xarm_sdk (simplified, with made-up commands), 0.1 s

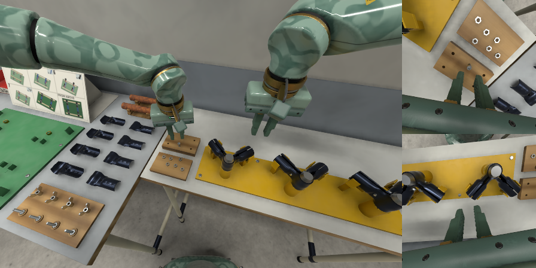R 427 -150 161, 0 0 -100, 14 99 0, 20. L 489 78 67, 3 0 -100, -14 99 0, 21. Base. Head 0 50. Camera 172 0 450, 64 0 -77, 0 -100 0
right.set_servo_cartesian([427.1, -149.9, 161.4, -179.7, -0.2, 171.9])
right.set_gripper_position(152)
left.set_servo_cartesian([489.0, 78.3, 66.6, -180.0, 1.8, -171.8])
left.set_gripper_position(159)
base.move(0.0, 0.0, 0.0)
head.move(0.1, 49.9)

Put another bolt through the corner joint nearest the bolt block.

right.set_servo_cartesian([426.9, -150.0, 161.5, -179.7, -0.2, 171.9])
left.set_servo_cartesian([476.5, 75.3, 56.1, -179.9, 1.7, -171.8])
base.move(0.0, 0.1, 0.0)
